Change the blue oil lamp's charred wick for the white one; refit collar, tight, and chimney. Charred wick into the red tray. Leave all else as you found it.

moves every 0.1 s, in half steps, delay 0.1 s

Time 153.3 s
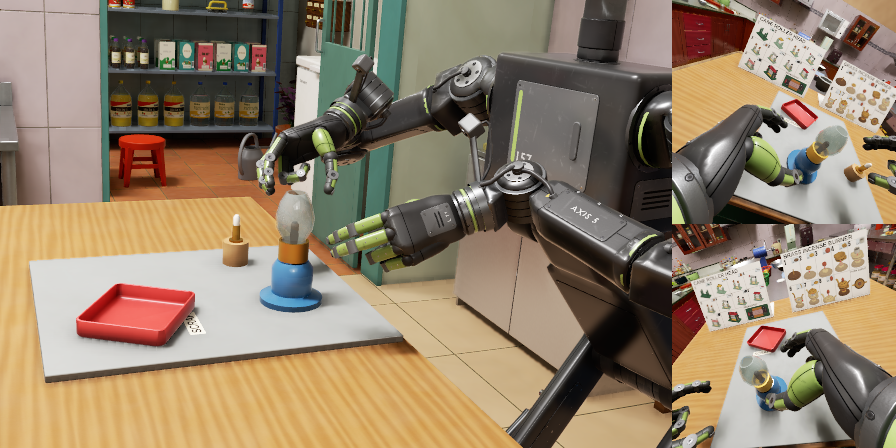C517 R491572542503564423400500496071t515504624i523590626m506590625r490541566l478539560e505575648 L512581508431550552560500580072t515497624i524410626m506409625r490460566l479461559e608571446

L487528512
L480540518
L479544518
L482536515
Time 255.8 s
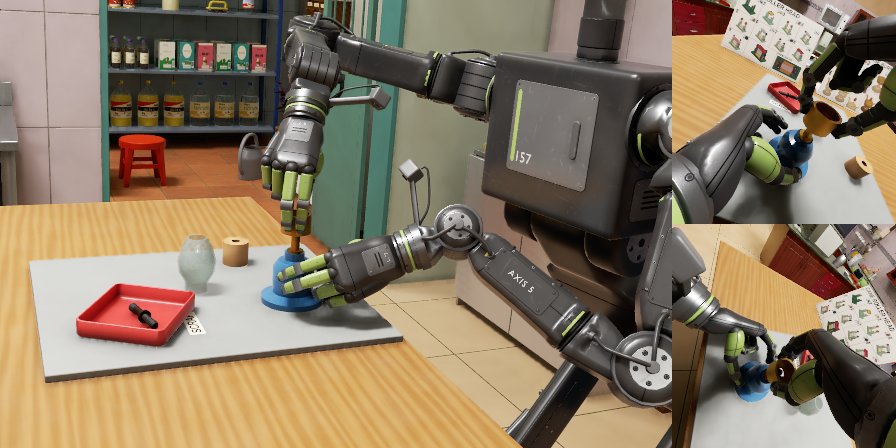C517 R492580524496600499487499401035t515522624i523570625m506572625r490543556l478542551e489528624 L495601521431550552560500580065t515493624i524413625m506413625r490460566l479461560e604610484

R504504501 L492500510
R502500501 L496498505
hold
R503498499 L503498499
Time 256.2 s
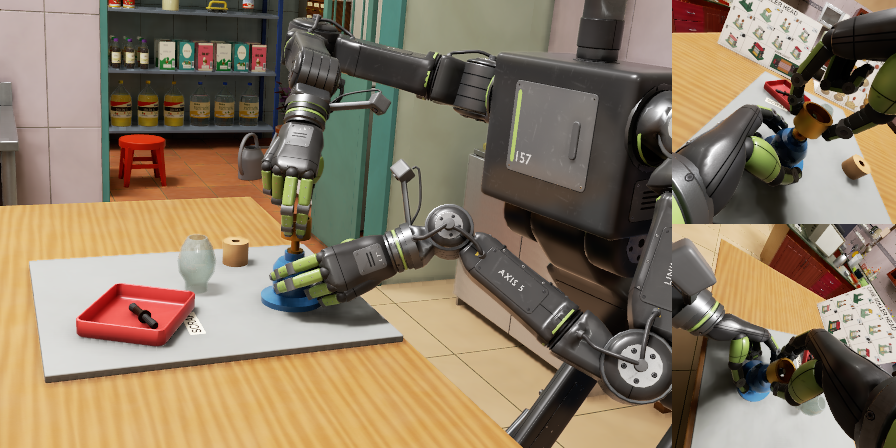C517 R492581524496600499488499401035t515522624i523570625m506572625r490543556l478542551e489528624 L493601523431550552560499580065t515493624i524413625m506413625r490460566l479461560e602610485

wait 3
L503498499
hold
hold
Lt500495500i500505500m500505500
hold
Lt500495500i500505500m500505500
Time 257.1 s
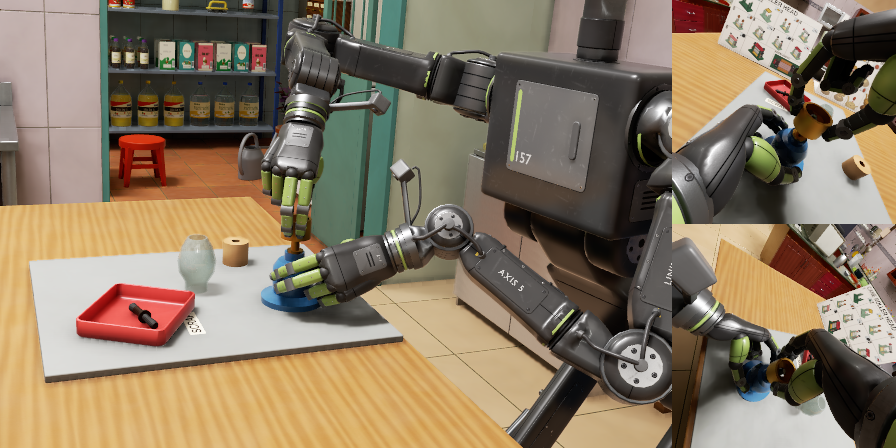C517 R492581524496600499488499401035t515522624i523570625m506572625r490543556l478542551e489528624 L493601523431550552560499580059t515490624i524416625m506416625r490460566l479461560e602610485

Lt500495500i500501500m500505500
Lt499500500m500505500
Lt500493500i500504500m500503500
Lt501478497i499511499m500509498r500500498l500500498
Lt503464492i499517498m500515496r500500497
L503498499t503463490i499518497m500517495r500500497l501500497
Lt503462490i499521497m499519495r500500497
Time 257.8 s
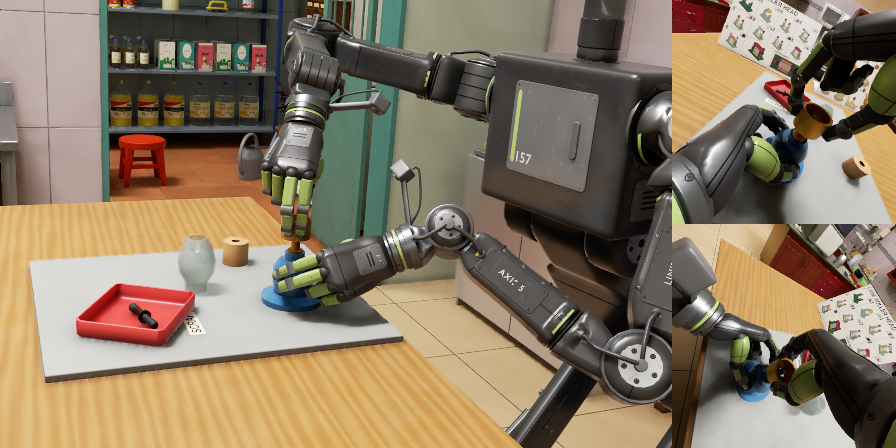C517 R492581524496600499488499401035t515522624i523570625m506572625r490543556l478542551e489528624 L493601523431550552560499580052t515486624i524418625m507419625r490460564l479461558e602610485

Lm499520495r500500497l501499497
Lr500500497
Lt504462489m499519495r500500497l500500498
R503500499 Lr500499497l500500498
R503506499
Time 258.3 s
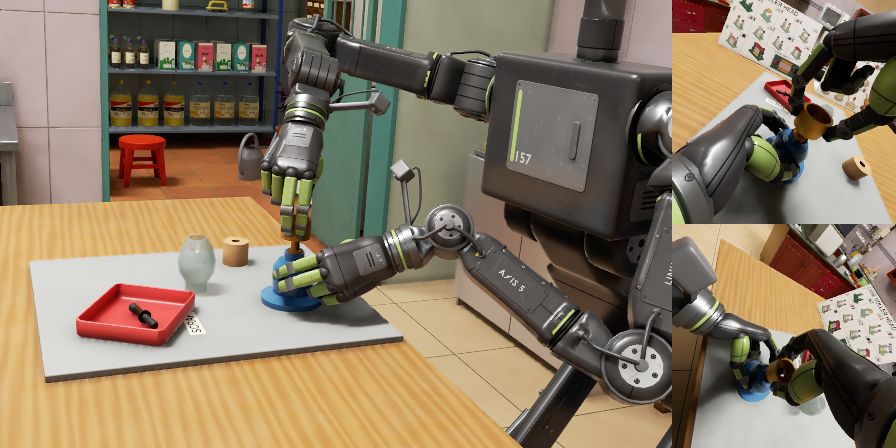C517 R492581524496600499488499401035t515522624i523570625m506572625r490543556l478542551e489528624 L493601523431550552560499580052t515486625i524419625m507420625r490460559l479460554e602610485

R503512499
R504514500 Lr500499498l500499498
R504514500
R503512499
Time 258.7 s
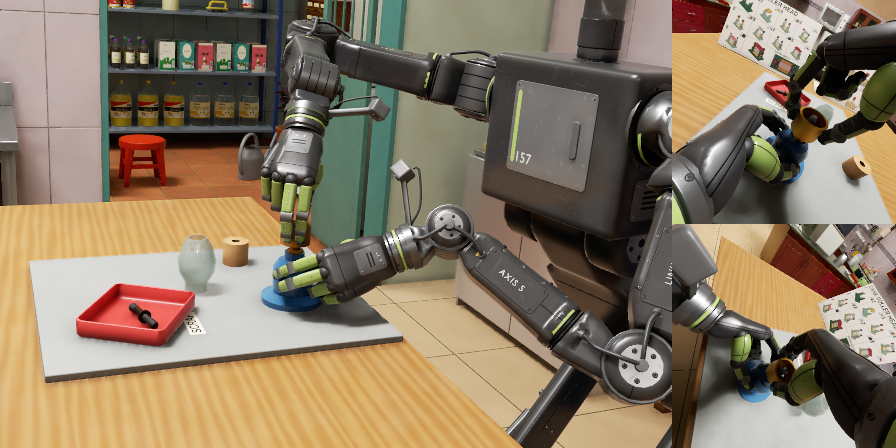C517 R492584524496600499488499401035t515522624i523570625m506572625r490543556l478542551e489530623 L493601523431550552560500580052t515486625i524419626m507420625r490459557l479460552e602610485

R502508501 Lr499498499l500499499
R502506501
R503504499
R503504499
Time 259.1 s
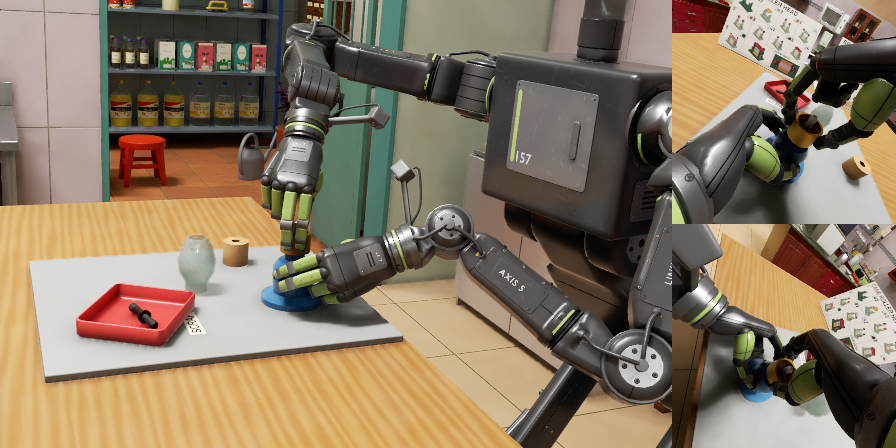C517 R492587524496600499488499401035t515522624i523570625m506572625r490543556l478542551e489531623 L493601523431550552560500580052t515486625i524419626m507420625r490457556l478458551e602610485

R502506501
R502506501
R503504499
hold
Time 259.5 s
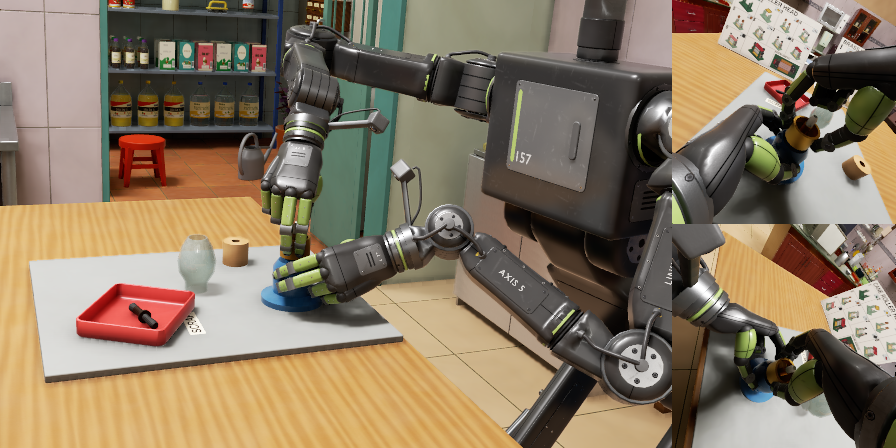C517 R492588524496600499487499401034t515522624i523570625m506572625r490543556l478542551e488532623 L493601523431550552560500580052t515486625i524419626m507420625r490457556l478458551e602610485

hold
R503500499500520500500
R504500500500542500500
R504502500502564501500
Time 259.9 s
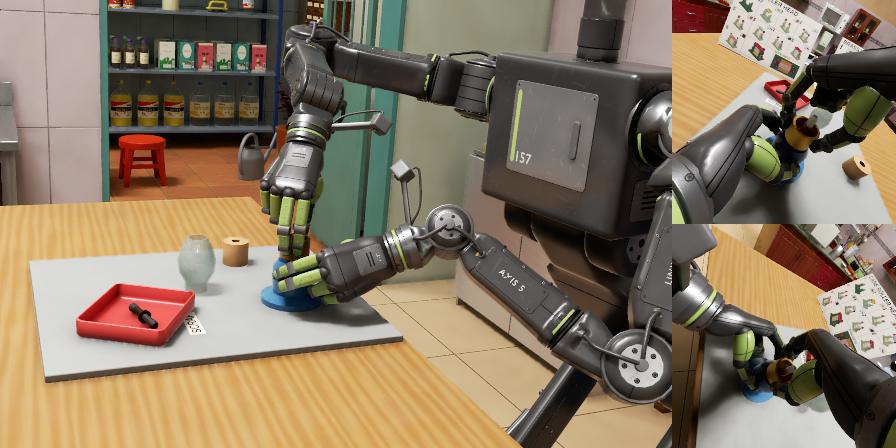C517 R492588524496600500472499404034t514522624i523570625m506572625r490543556l478542551e488531622 L493601523431550552560500580052t515486625i524419626m507420625r490457556l478458551e602610485

R503502499502584501500
R503500499500596500500
R502500501499604502500
R502500501502608501500
